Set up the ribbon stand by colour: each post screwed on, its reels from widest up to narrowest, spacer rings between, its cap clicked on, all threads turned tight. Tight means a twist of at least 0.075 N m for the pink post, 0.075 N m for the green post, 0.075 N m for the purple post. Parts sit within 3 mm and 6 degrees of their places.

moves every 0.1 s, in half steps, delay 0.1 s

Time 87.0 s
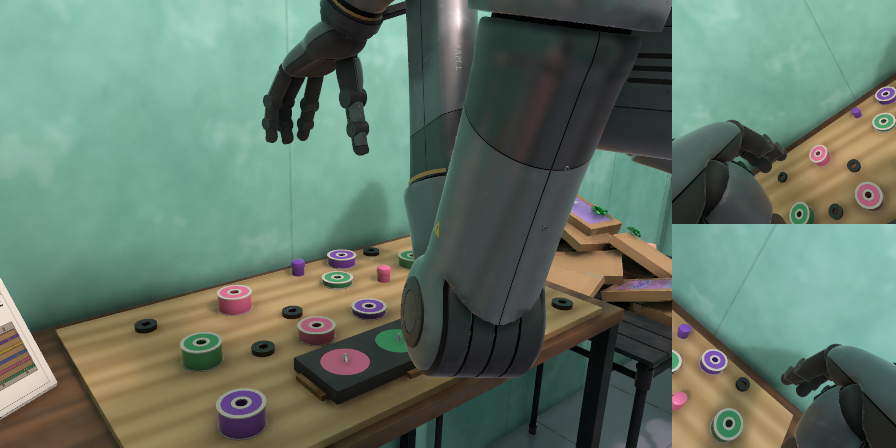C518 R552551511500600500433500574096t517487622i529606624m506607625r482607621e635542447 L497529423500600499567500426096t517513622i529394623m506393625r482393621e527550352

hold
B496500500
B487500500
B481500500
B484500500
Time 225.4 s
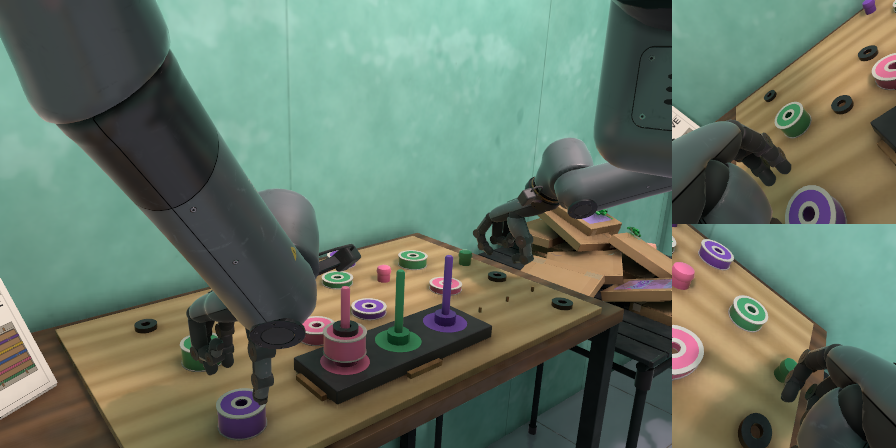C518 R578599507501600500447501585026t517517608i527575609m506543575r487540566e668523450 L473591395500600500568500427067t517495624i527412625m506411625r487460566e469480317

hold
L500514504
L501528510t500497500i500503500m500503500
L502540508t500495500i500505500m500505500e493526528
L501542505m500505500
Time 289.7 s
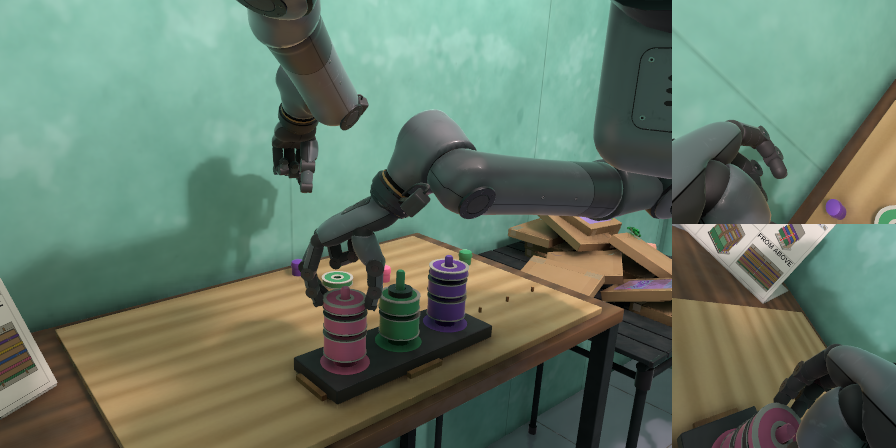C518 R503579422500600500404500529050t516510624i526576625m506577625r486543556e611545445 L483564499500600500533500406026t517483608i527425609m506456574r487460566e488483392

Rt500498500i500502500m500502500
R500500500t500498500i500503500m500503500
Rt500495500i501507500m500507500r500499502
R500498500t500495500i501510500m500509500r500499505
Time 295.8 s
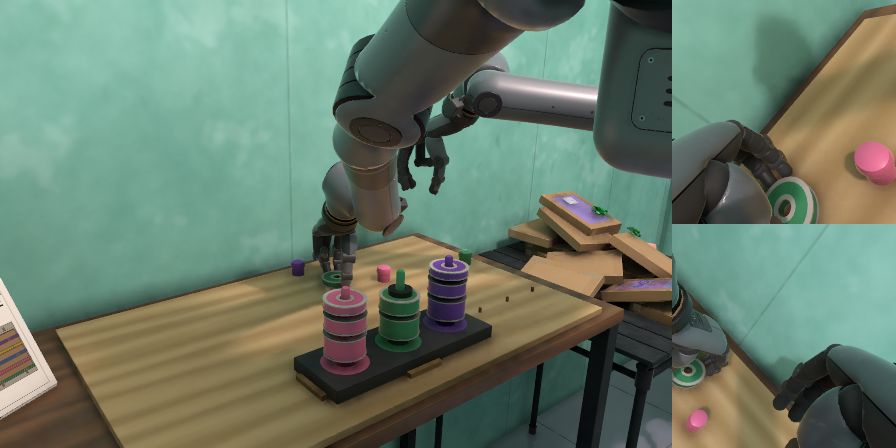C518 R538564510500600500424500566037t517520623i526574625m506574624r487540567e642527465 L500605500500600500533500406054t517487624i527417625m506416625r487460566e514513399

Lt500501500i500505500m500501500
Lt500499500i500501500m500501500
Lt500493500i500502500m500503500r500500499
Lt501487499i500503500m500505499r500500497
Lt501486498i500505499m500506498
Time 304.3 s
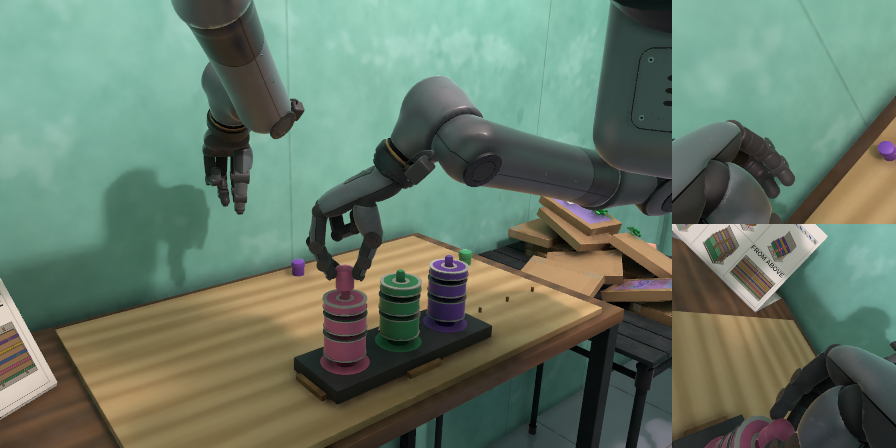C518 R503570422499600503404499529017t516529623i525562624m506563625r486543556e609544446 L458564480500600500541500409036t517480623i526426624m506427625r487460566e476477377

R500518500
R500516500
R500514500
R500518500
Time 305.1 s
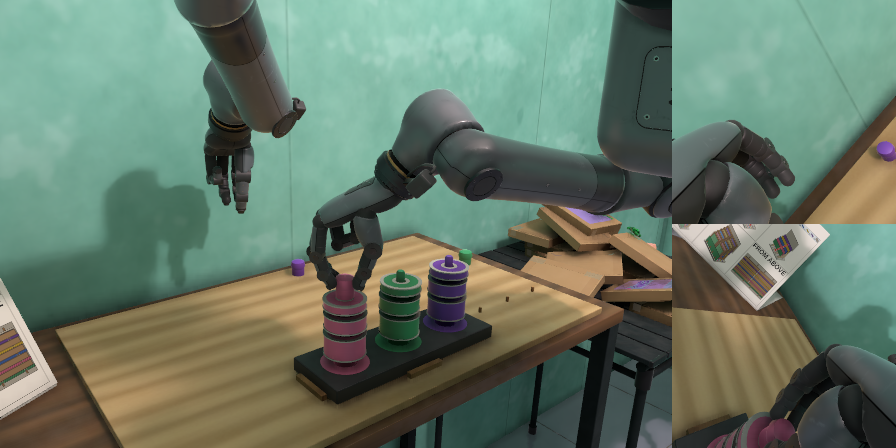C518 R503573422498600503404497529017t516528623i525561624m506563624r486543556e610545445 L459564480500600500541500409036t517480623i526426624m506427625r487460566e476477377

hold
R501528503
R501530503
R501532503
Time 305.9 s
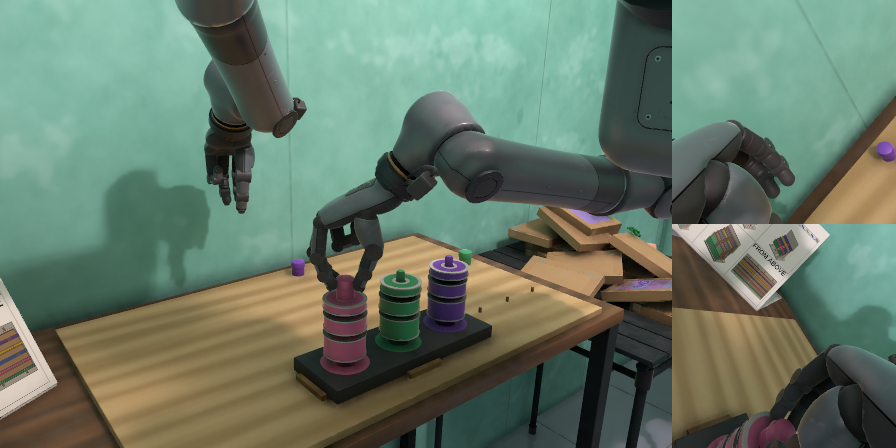C518 R503573422498600503404497529017t516528623i525561624m506563624r486543556e610545445 L459564480500600500541500409036t517480623i526426624m506427625r487460566e476477377

hold
R501514503
R501496503
R499494502
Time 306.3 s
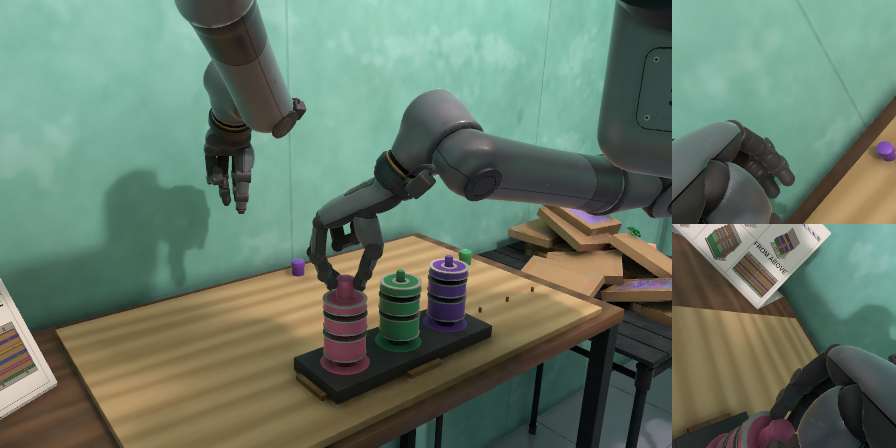C518 R504573422500600503404499529017t516528623i525561624m506563624r486543556e610545445 L458564480500600500541500409036t517480623i526426624m506427625r487460566e476477377

hold
hold
hold
R500494500t504530489i499486495m500485493 L492484486500498500500t500503500i500497500m500497500
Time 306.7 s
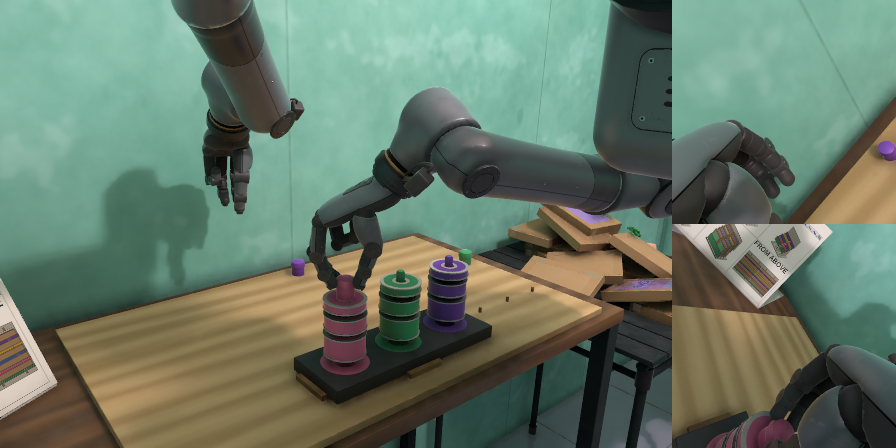C518 R504573422500600503404499529017t516528623i525561624m506562625r486543556e610545445 L458564480500600500541500409036t517480623i526426624m506427625r487460566e476477377

Rt501511498i500495499m500495498 L484466472t500509500i501492500m500491500
R500494500t500499500i500501500m500501500 L474440457500496500500t500511500i501489500m500489500e481452457
R500494500t500499500m500501500 L466426443500496500500e482436443
Rt500499499i500502499m500502499 L461422436500494500500e482440434
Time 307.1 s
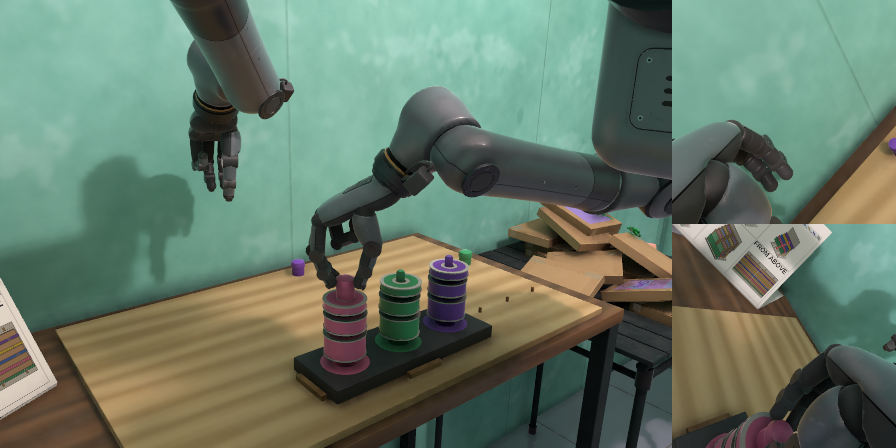C518 R503572422500600503404499529020t516526624i525562624m506563625r486543556e610545445 L454554474500600501543501410054t517488624i527417624m506417625r487460566e473471371

R500496500t500498500i500502500m500503500 L464430435498494499500i500499500
R499480502t500495500i501506500m500506500r500499502e494494510 L469456445
R499460509500502500500t500494500i501509501m500509500r500499505 L475480460
R492452542500504500500i501508501r500497506 L484496479
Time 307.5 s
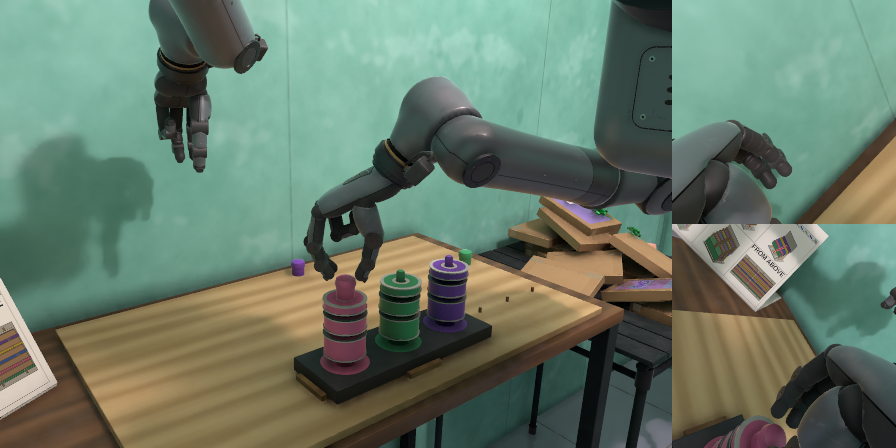C518 R503569422500600503404499529027t516523623i525566624m506568625r487542557e609544446 L446542461500600501546500411059t517491623i527415624m506415625r487460566e470460357

R482458575498506499500i501505500m500504500r500498506
R477482600498510499500i500503500r500499505
R476504611499512502500r500500504 L502502501
R477514612499512502500
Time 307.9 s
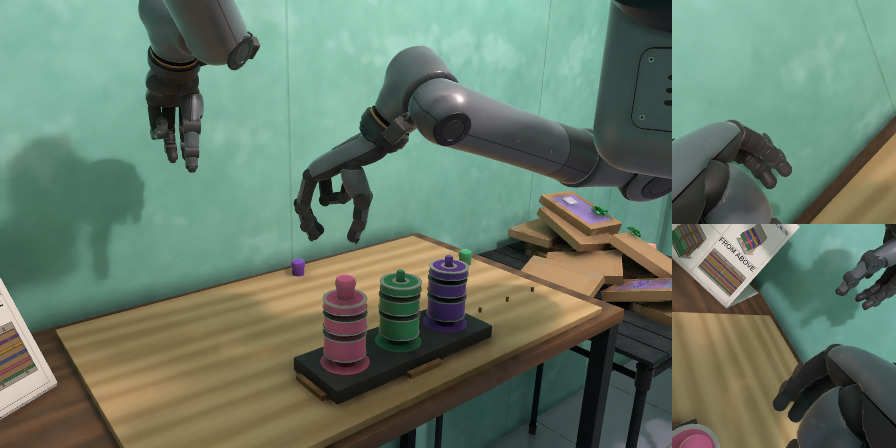C518 R499562440500600502406499535037t516520623i526573624m506574625r487540565e606541450 L445542459500600500546500411059t517491623i527415624m506415625r487460566e470460355

R476516611500514500500t501500501
R476516611500514500500e485478526
R475516612499514502500e483476525
R475516612499514502500e479474520
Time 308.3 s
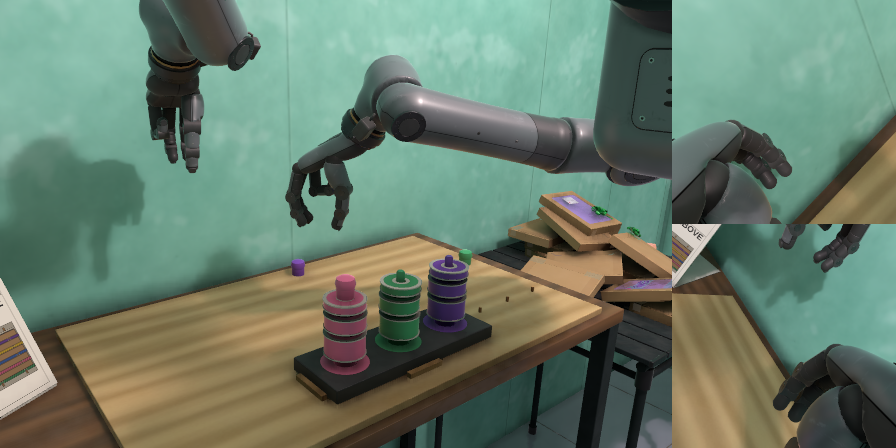C518 R494566464500600501410500544038t517519624i526574625m506574625r487540566e605536456 L445542459500600500546500411059t517491623i527415624m506415625r487460566e470460355

R474516610500514500500
R475516608500514500500
R475518608499512502500
R476520606499510502500
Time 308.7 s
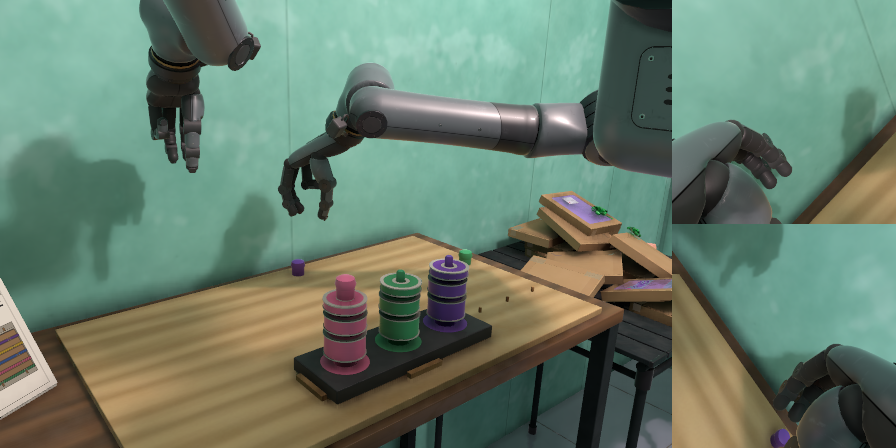C518 R488569489501600500415500553037t517520624i526574625m506574625r487540566e598530460 L445542459500600500546500411059t517491623i527415624m506415625r487460566e470460355

R477520600500508500500
R480518579
R488514553502502501500
R495506525
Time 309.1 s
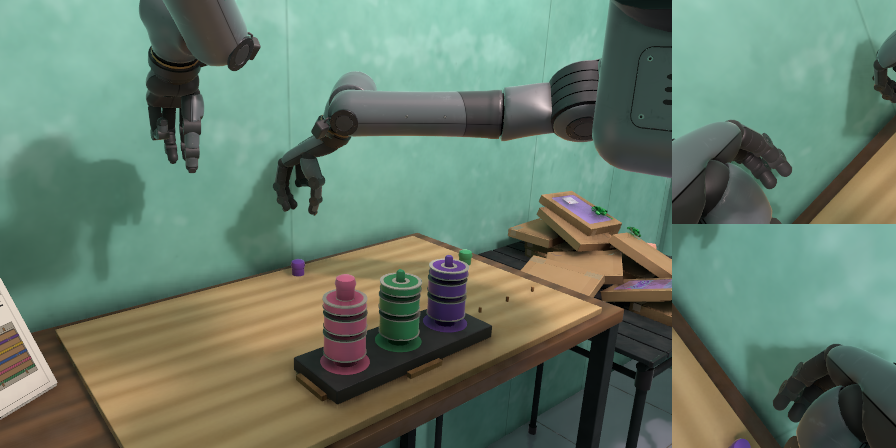C518 R483573509501600499418501557037t517520624i526574625m506574625r487540566e588522461 L445542459500600500546500411059t517491623i527415624m506415625r487460566e470460355

R499502506
hold
hold
hold
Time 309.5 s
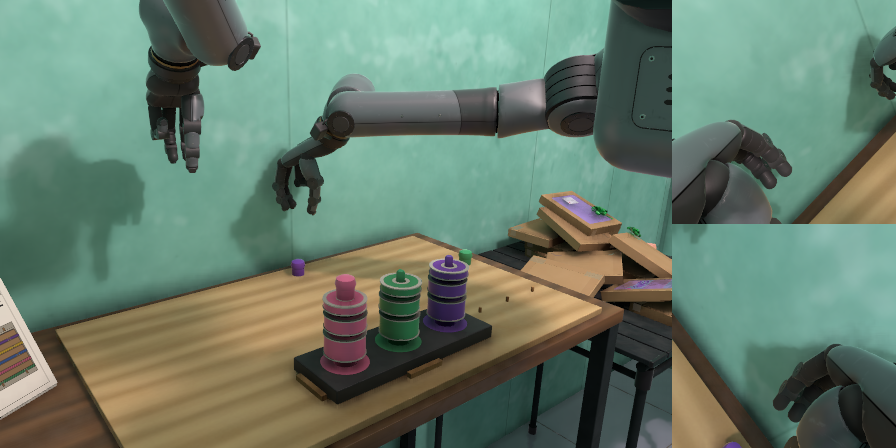C518 R483574510500600500418500557037t517520624i526574625m506574625r487540566e585520461 L445542459500600500546500411059t517491623i527415624m506415625r487460566e470460355

hold
R500504500 L500504500
R501516498e502516504 L500516500e502516501
R501532498e502536504 L500532500e502532501
R500546500e500546500 L500546500e500544500
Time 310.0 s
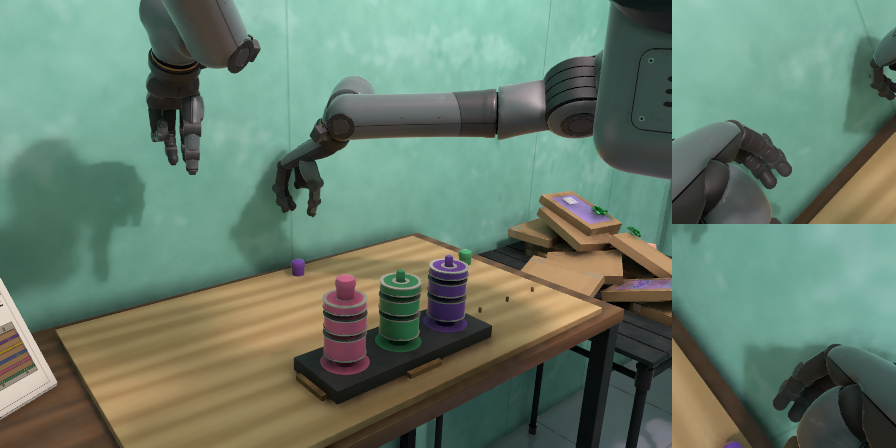C518 R483575510500600500418500557037t517520624i526574625m506574625r487540566e586522461 L445544459500600500546500411059t517491623i527415624m506415625r487460566e470461355

R499552502e498544496 L499552502e499548502
R500550500e499542497 L500550500e499546502
R500542500e500540500 L501540498e500542500
R500532500e501540503 L501532498e501538498
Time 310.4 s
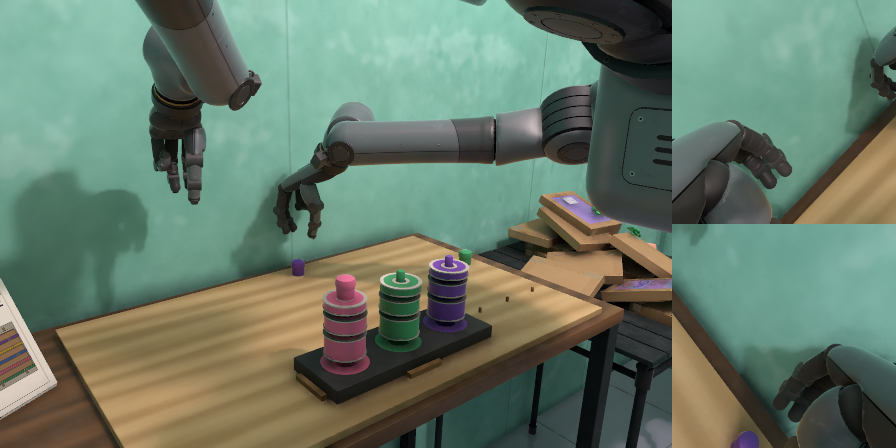C518 R483587510500600500418500557037t517520624i526574625m506574625r487540566e585531461 L445555459500600500546500411059t517491623i527415624m506415625r487460566e470471355

R500520500e504534505 L500520500e501530498
Re503516502 L500508500
hold
hold
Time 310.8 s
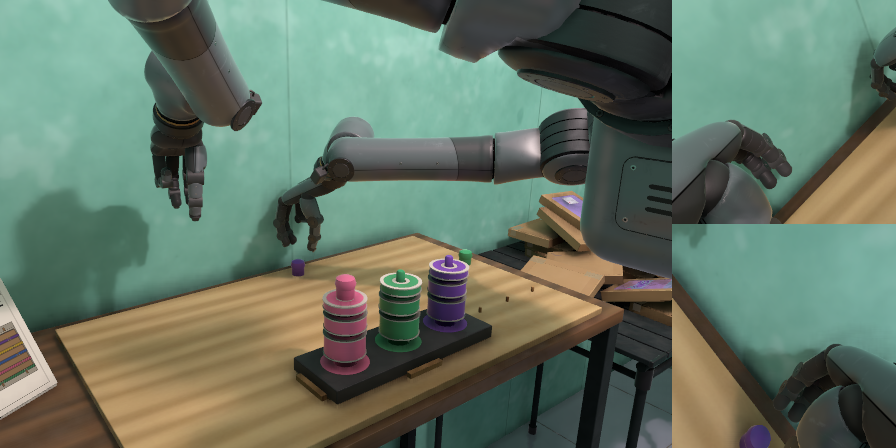C518 R483591511500600500418500557037t517520624i526574625m506574625r487540566e586538462 L445559459500600500546500411059t517491623i527415624m506415625r487460566e470477355

hold
hold
R497514498
R492528498t500504500i500497500m500497500
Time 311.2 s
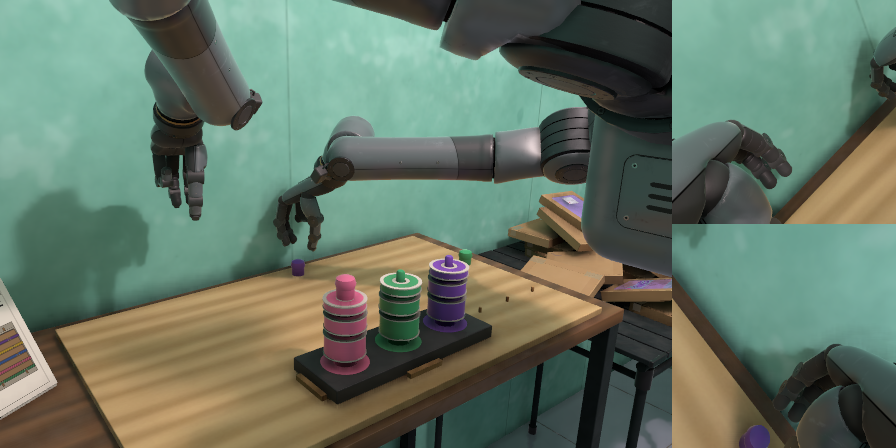C518 R483591510500600500418500557037t517520624i526574625m506574625r487540566e586538461 L445559459500600500546500411059t517491623i527415624m506415625r487460566e470477355

R492538498t500506500i500495500m500495500
R497540498502500501500t500506500m500495500
R498534499t500505500i500495500m500495500
R500522500t500505500i500495500m500495500
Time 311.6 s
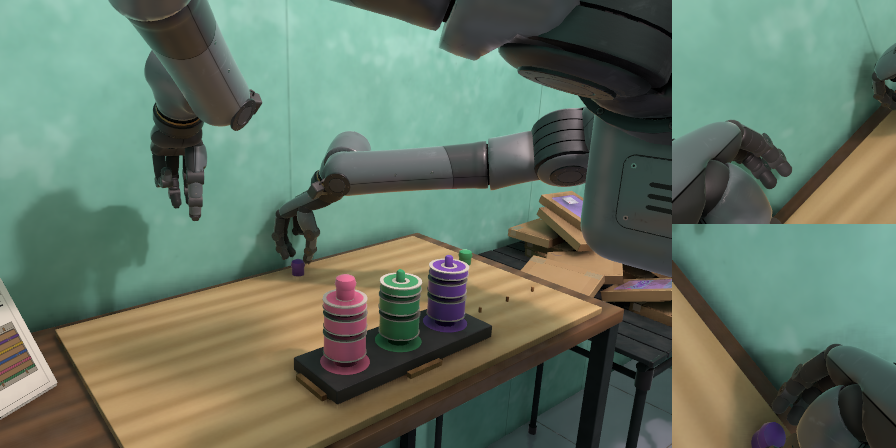C518 R481599510500600500418500557028t517525624i526569625m506569625r487540566e582538459 L445559459500600500546500411059t517491623i527415624m506415625r487460566e470477355

R500510500t500505500i500495500m500495500
Rt499500500i500495500m500499500
Ri500495500
Rt500505498i500499499m500497499
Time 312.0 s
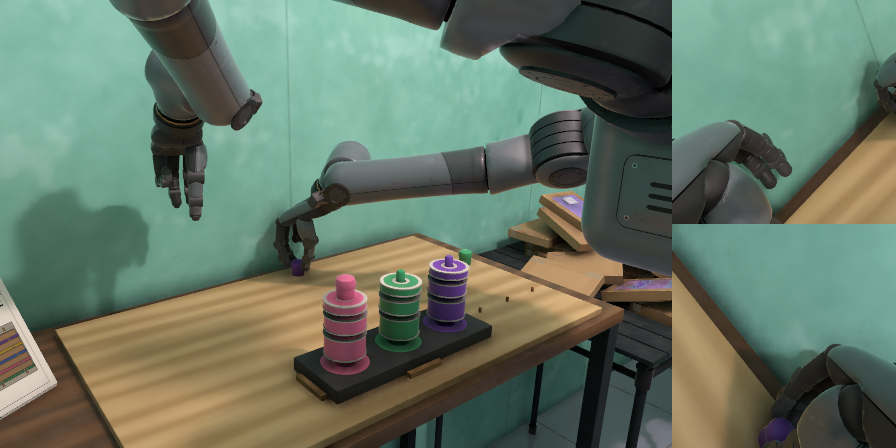C518 R481601510500600501418499557021t517527624i525565625m506566625r487540566e581538458 L445559459500600500546500411059t517491623i527415624m506415625r487460566e470477355

Rt501512497i500498499m500495498r500501498
Rt502517496i500496499m500493498r500500497
R503498499t502515496i500494498
R505478496r500500497
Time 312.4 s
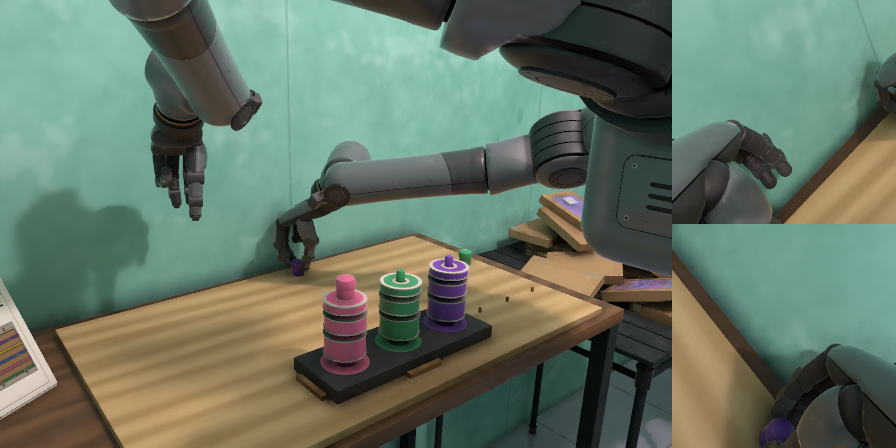C518 R481601510500600500418500557019t517529623i525564625m506565625r487540565e581538458 L445559459500600500546500411059t517491623i527415624m506415625r487460566e470477355

R512456486500496500500m500492497r500500497
R534440464500486500500e564534514
R558432443500478500500r500500497
R572434431500470500500
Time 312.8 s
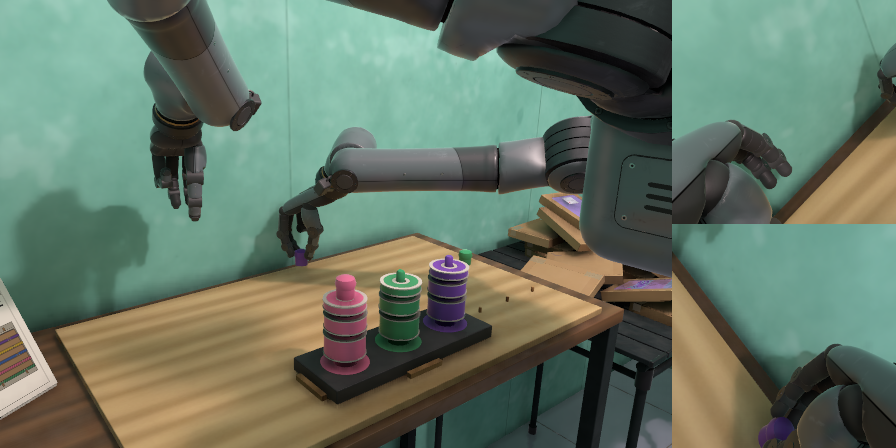C518 R485594506500600501416500553019t517530623i525564624m506565625r487540561e590542460 L445560459500600500546500411059t517491623i527415624m506415625r487460566e470477355

R576442424498464499500
R575446421498460499500r500501498
R576446419499456497500
R576448419499456497500
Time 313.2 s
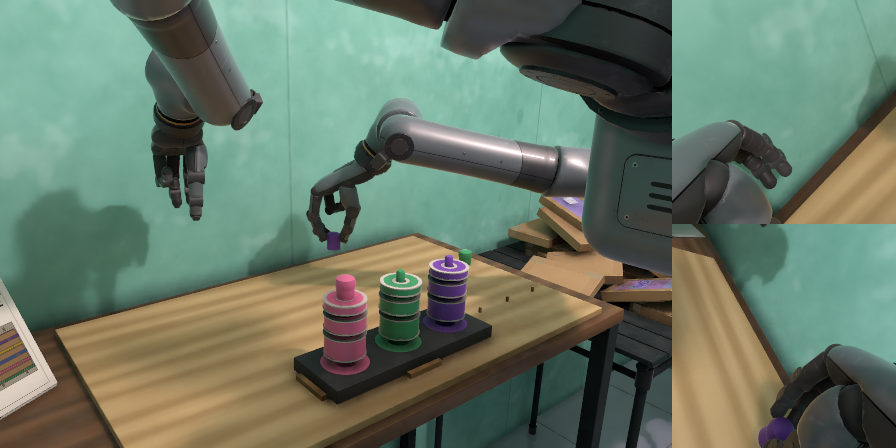C518 R501580490499600501405499531018t517530623i525564624m506565625r487541559e611549463 L445559459500600500546500411059t517491623i527415624m506415625r487460566e470477355

R576448419498456499500t501513497r500501499
R577448418498456499500
R577452418498460499500
R577466418498466499500
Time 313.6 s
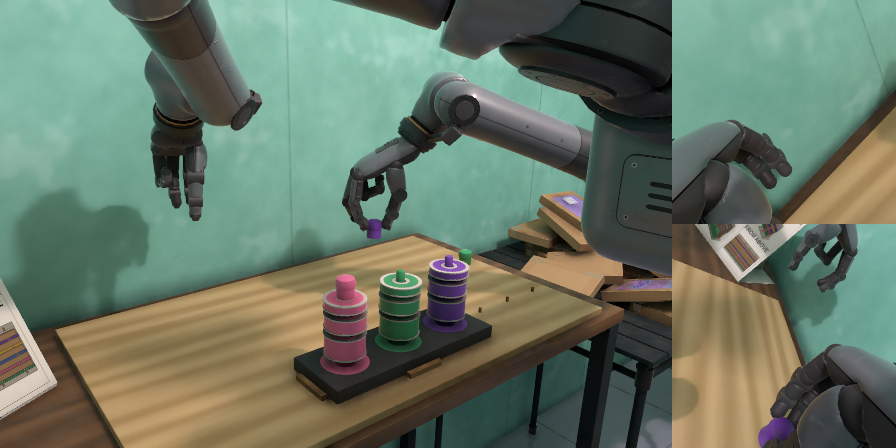C518 R518569472499600501400499498019t517529624i525564624m506565625r487542557e627548464 L445559459500600500546500411059t517491623i527415624m506415625r487460566e470477355

R576480419498470496500
R563496435498480496500
R542506455498490499500
R520508477
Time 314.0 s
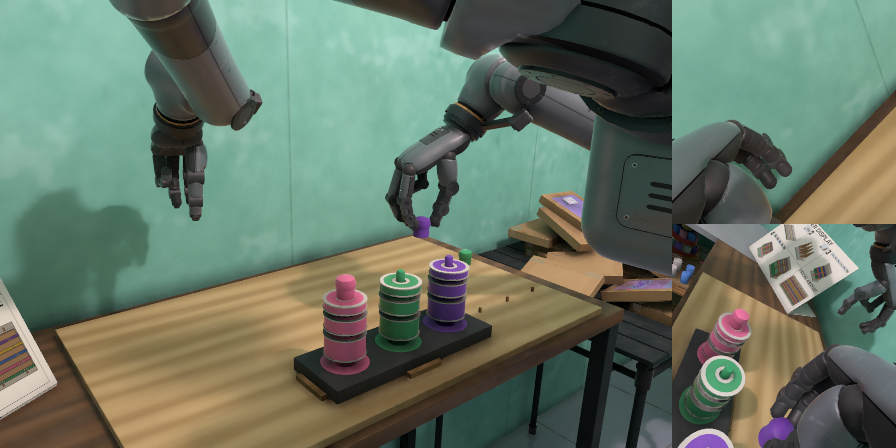C518 R534564456500600501403500478019t517529624i525564624m506565625r487542557e641547462 L445559459500600500546500411059t517491623i527415624m506415625r487460566e470477355

hold
hold
hold
R513504494t502517495i499492498m500490496r500501500
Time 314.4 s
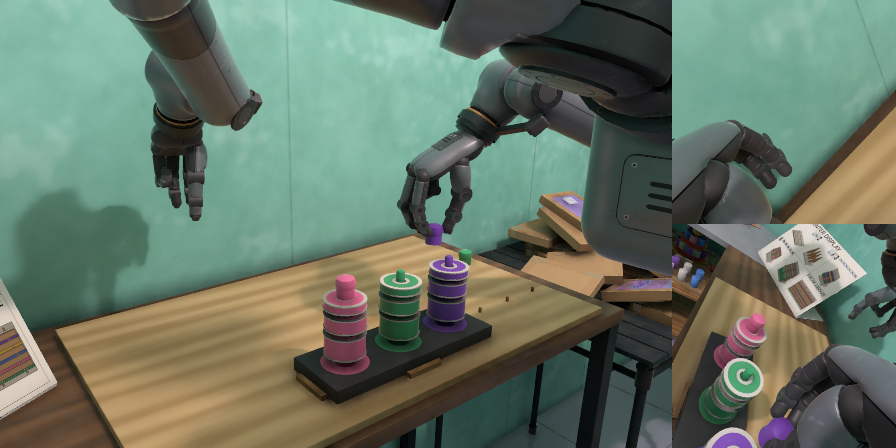C518 R536565453499600500403500476019t517529624i525564624m506565625r487542557e644548461 L445559459500600500546500411059t517491623i527415624m506415625r487460566e470477355

R527510490502500501500t503529488i499486495m500485493r500500501
R529512489503500502500t505538482i498481493m500480490
R525510489t505538481r500501500
R516510493t505538482i498480493m500479490r500501499
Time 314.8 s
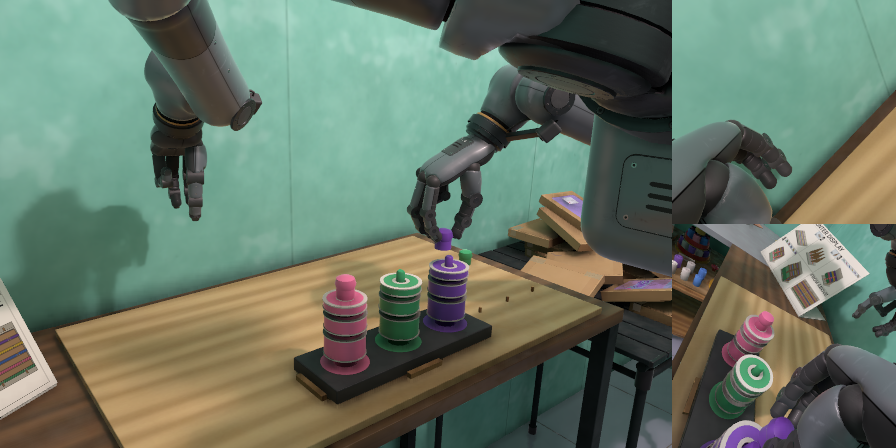C518 R541567451499600501403499476017t517531623i525564624m506565624r487542558e649548459 L445559459500600500546500411059t517491623i527415624m506415625r487460566e470477355

R505512499
R499512502i498480492
R497514501
R500516500
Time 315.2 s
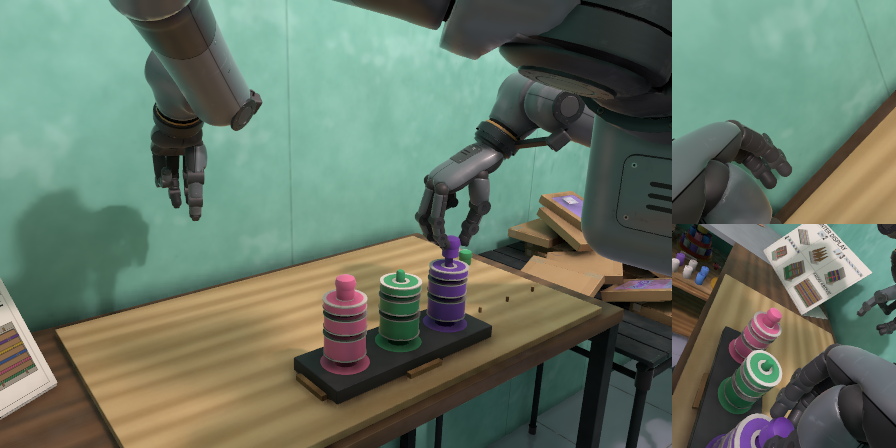C518 R543569450499600502403499476016t517531623i525563625m506565624r486543557e651548457 L445559459500600500546500411059t517491623i527415624m506415625r487460566e470477355

R501516498
R500514500502500501500
R500514500
R502516501
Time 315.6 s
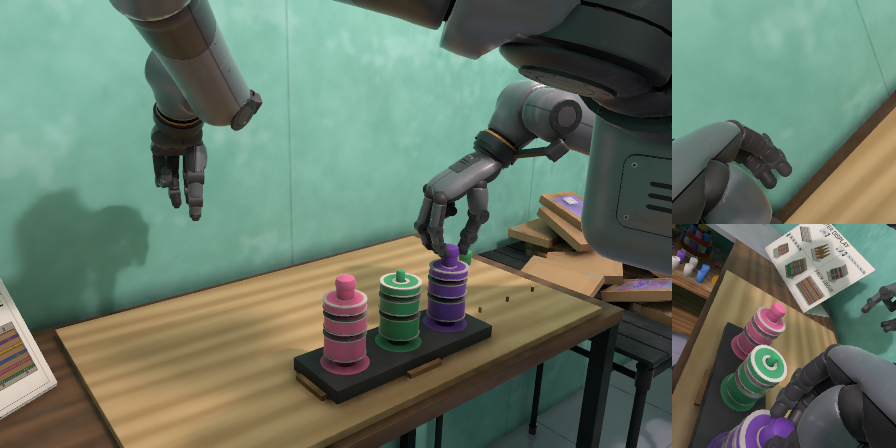C518 R542572450498600502403499476016t517531623i525563624m506565624r486543557e652548456 L445559459500600500546500411059t517491623i527415624m506415625r487460566e470477355

R502520501
R502522501
R502526501t505538481m500480491
R502528501
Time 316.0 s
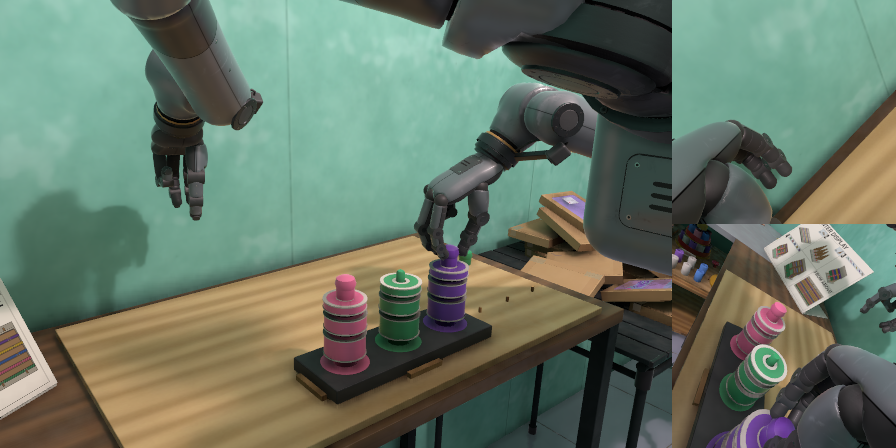C518 R542573450497600503403498476016t517531623i525563624m506565624r486543557e653548455 L445559459500600500546500411059t517491623i527415624m506415625r487460566e470477355

R502532501
hold
hold
R502512501
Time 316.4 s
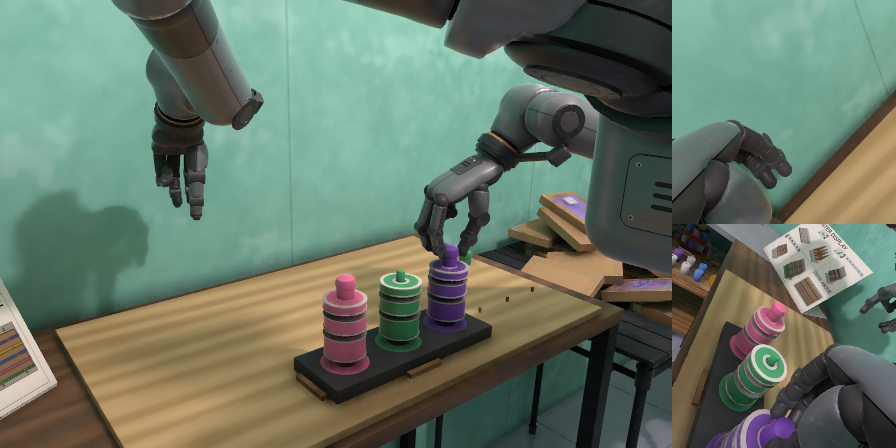C518 R542573450496600503403497476016t516531623i525563624m506565624r486543557e653549455 L445559459500600500546500411059t517491623i527415624m506415625r487460566e470477355

R502496501
R502494501
hold
hold
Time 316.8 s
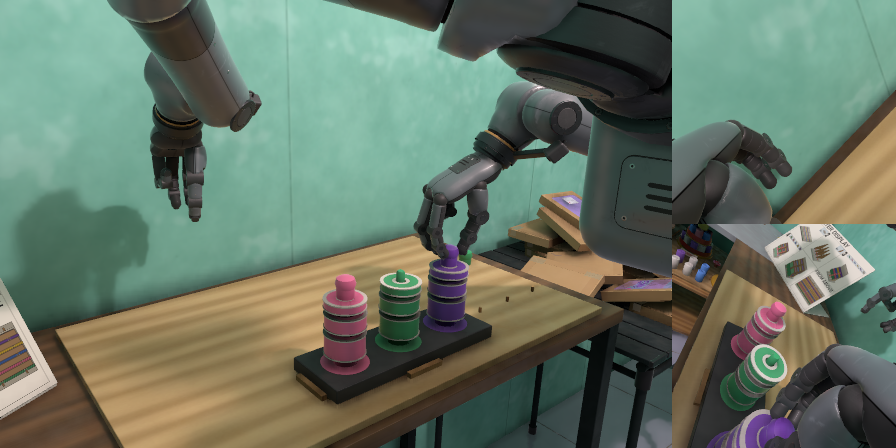C518 R542573450498600502403499476016t516531623i525563624m506565625r486543557e652548456 L445560459500600500546500411059t517491623i527415624m506415625r487460566e470477355

hold
Rt504530488i499486495m500485493
R500494500t501511497i500495499m500494498
Rt500499500i500501500m500501500
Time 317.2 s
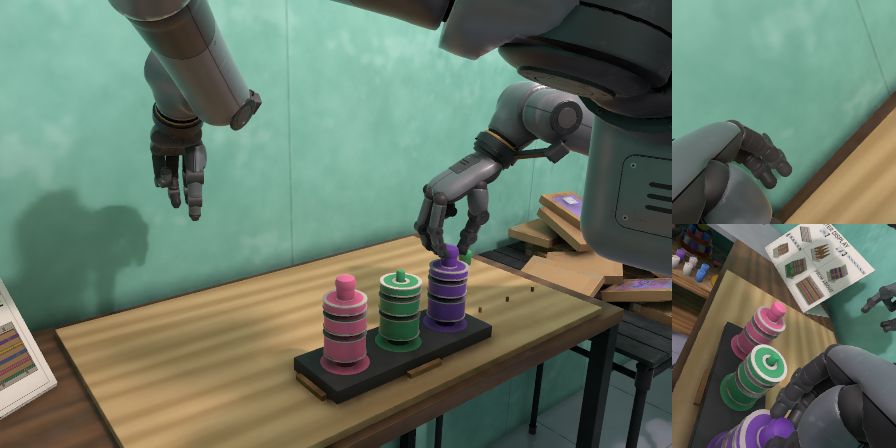C518 R542572450498600502403499476016t516531623i525563624m506565625r486543557e652548456 L445559459500600500546500411059t517491623i527415624m506415625r487460566e470477355

Rt500499500i500501500m500501500
Rt500499500i500501500m500502500
R502494501t500498500i500502500m500502500
R501476503500502500500t500494500i501506500m500505500r500499501
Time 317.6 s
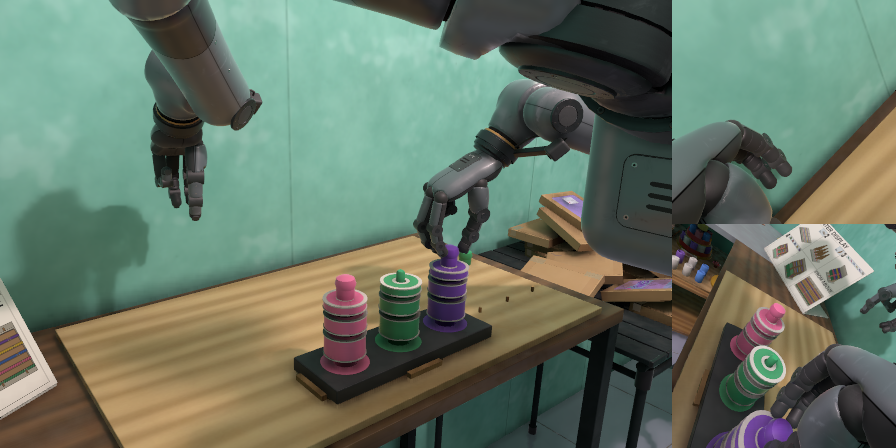C518 R542572450498600502403499476020t516529623i525565625m506567625r486543557e652548456 L445559459500600500546500411059t517491623i527415624m506415625r487460566e470477355

R503458511500508500500t500491500i501509500m500507500r500499505
R516468544498520499500i501506500m500505499
R527488580498534499500r500499505
R533516600498546499500r500499505e532502477
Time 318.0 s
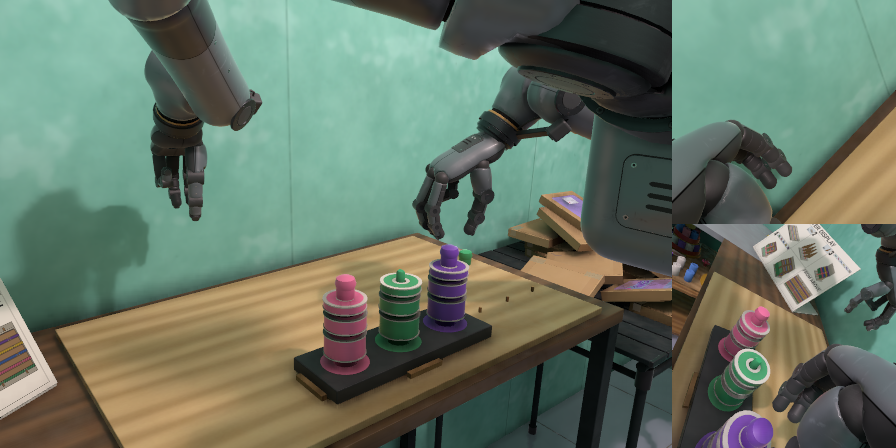C518 R544565455498600502401499484035t516521623i526573625m506574625r487542561e653546458 L445559459500600500546500411059t517491623i527415624m506415625r487460566e470477355

R534538605499552502500r500499504e529512466
R532546604499558502500r500499503e522516466
R532548604500562500500i500501500e508518470
R532548604501562498500e497522473
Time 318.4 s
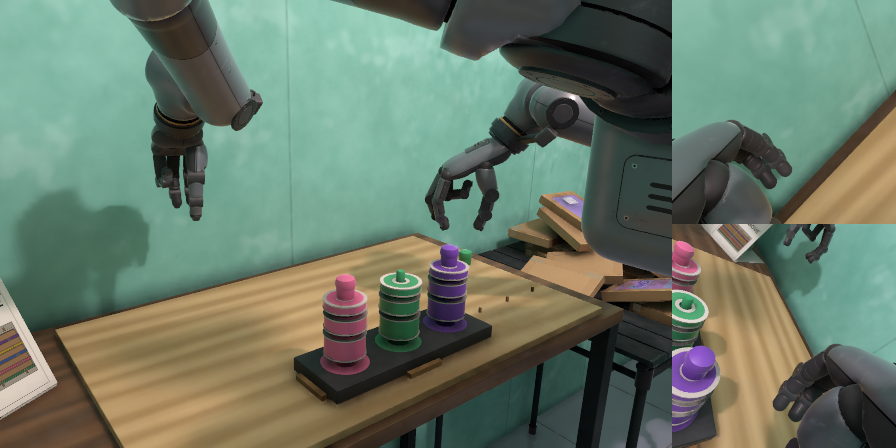C518 R551571477499600501402499522037t516520623i526573625m506574624r487541566e659548452 L445559459500600500546500411059t517491623i527415624m506415625r487460566e470477355

R532550604500562500500r500500501
R532548604500560500500
R532548604501556498500
R532544604501548498500
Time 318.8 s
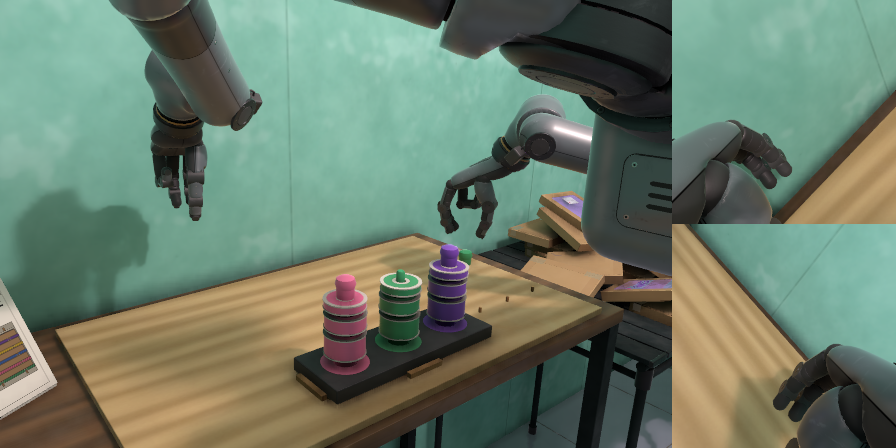C518 R558582500499600500422500563038t516520623i526574625m506574624r487540567e657552447 L445559459500600500546500411059t517491623i527415624m506415625r487460566e470477355

R529540598500540500500
R524530578502526501500
R517520554503512499500
R507510527
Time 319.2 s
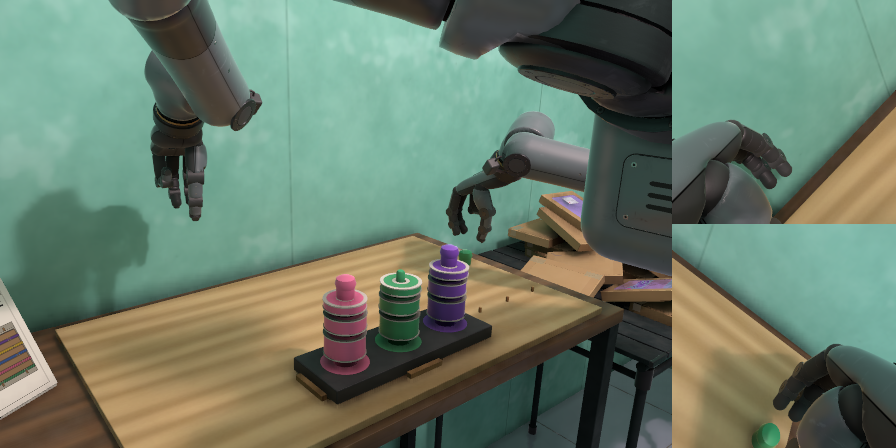C518 R564590521500600499444500583038t516520623i526574625m506574624r487540567e651555449 L445559459500600500546500411059t517491623i527415624m506415625r487460566e470477355

hold
hold
hold
hold
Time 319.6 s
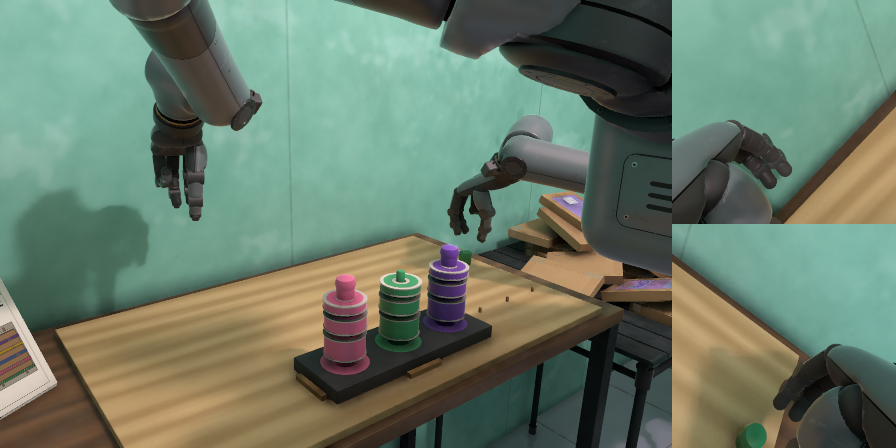C518 R565591525500600500446500584038t516520623i526574625m506574624r487540567e650554450 L445559459500600500546500411059t517491623i527415624m506415625r487460566e470477355

R500500500
R496506500
R489518498
R488532497500502500500t500505500i500495500m500496500
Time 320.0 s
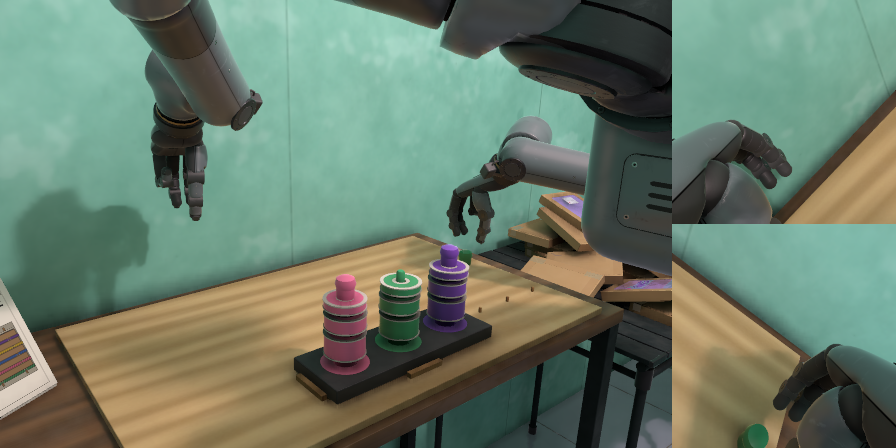C518 R565592524500600500445500584038t516520623i526574625m506574624r487540567e650555450 L445559459500600500546500411059t517491623i527415624m506415625r487460566e470477355

R493540500
R496540500i500495500m500496500
R500530500t500504500i500495500m500496500
R501518498i500495500m500496500
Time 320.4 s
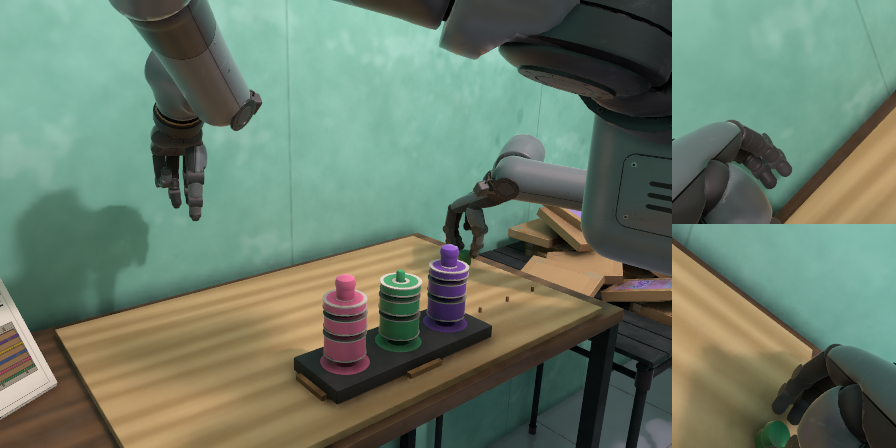C518 R563601524500600500446500584028t516524623i525569625m506570624r487540567e647557448 L445559459500600500546500411059t517491623i527415624m506415625r487460566e470477355

Rt500503500i500495500m500496500
Rt500504500i500495500m500496500
Rt500499500i500499500m500501500
Rt501505499i500498499m500499499r500500499
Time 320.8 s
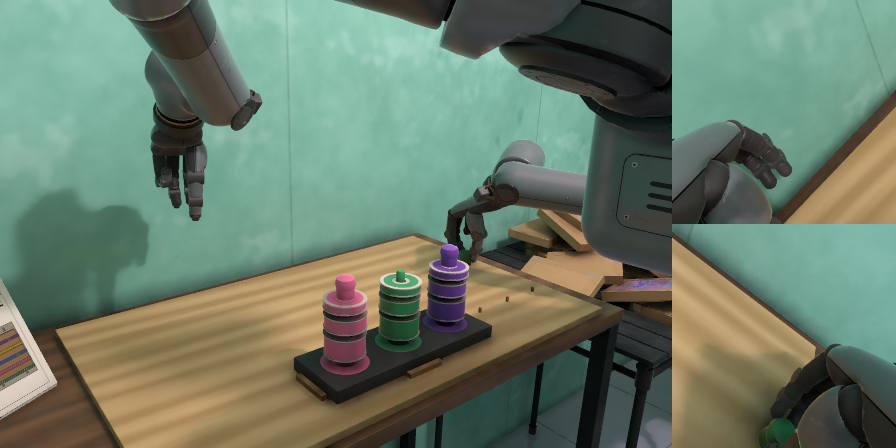C518 R563602524500600500446500584022t516526624i525564625m506566625r487540567e647557448 L445559459500600500546500411059t517491623i527415624m506415625r487460566e470477355

Rt501510497i500496498m500497498r500500497
Rt502513497i500494498m500494498
R499488497t501508498i500496499m500497499r500500497
R495464493500498500500i500495499m500496499r500500497
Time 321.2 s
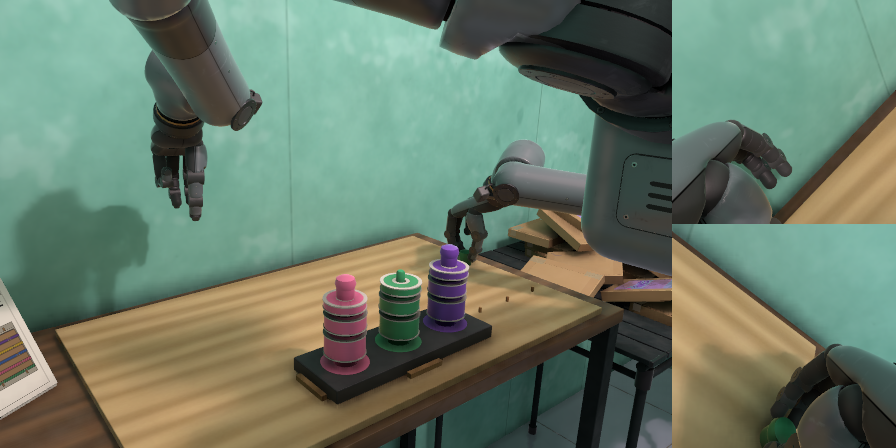C518 R563602524500600500446500584020t517528623i525564624m506566624r487540564e647557448 L445559459500600500546500411059t517491623i527415624m506415625r487460566e470477355

R484444472500496500500r500500497
R468436440500490500500t501508498r500500497
R457440415500486500500t501509498r500500497
R451446405500482500500t501510498i500494499m500495499e499502497
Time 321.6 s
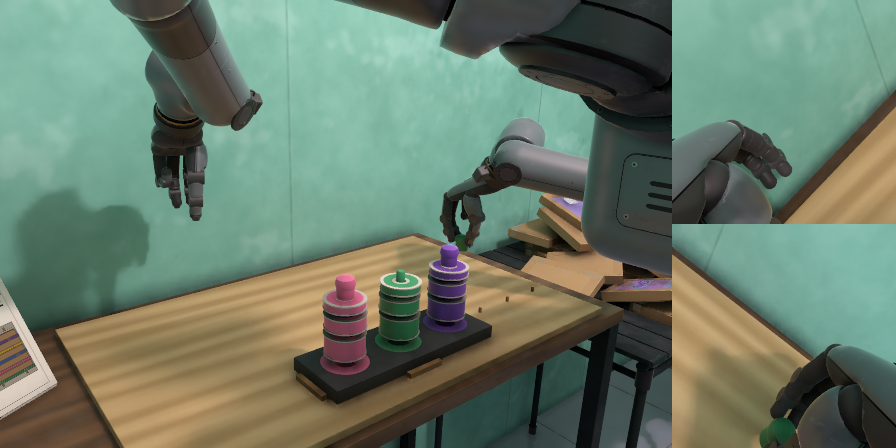C518 R558590515500600501442499581020t517528623i525564625m506566624r487540561e648557448 L445559459500600500546500411059t517491623i527415624m506415625r487460566e470477355

R447452400500480500500t501512497i500494498r500501497e495502501
R447454400498478499500
R447454400498476499500i499493498m500494498
R447454400498474499500t502512497r500501499
